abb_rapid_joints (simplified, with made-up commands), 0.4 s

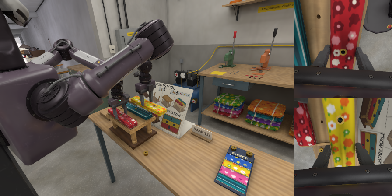R joints 122 32 -121 95 -72 26 -105, 520 -163 232, 1 5 -100, 97 -26 -1, 55. L joints 114 3 -116 97 -65 20 77, 432 -24 158, 1 4 -100, -96 27 0, 55. Torso joints 779. Base. Camera -83 -604 589, 74 54 -41, 55 -83 -10
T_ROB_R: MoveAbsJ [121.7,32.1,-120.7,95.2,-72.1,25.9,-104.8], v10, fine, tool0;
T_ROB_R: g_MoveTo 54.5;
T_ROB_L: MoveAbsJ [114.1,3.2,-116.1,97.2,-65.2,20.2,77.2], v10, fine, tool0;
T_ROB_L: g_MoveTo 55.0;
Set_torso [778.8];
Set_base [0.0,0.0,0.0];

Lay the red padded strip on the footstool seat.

T_ROB_R: g_MoveTo 42.0;
T_ROB_L: MoveAbsJ [113.7,3.0,-116.0,96.7,-65.1,20.3,77.2], v10, fine, tool0;
T_ROB_L: g_MoveTo 41.7;
Set_base [0.2,-0.2,0.0];
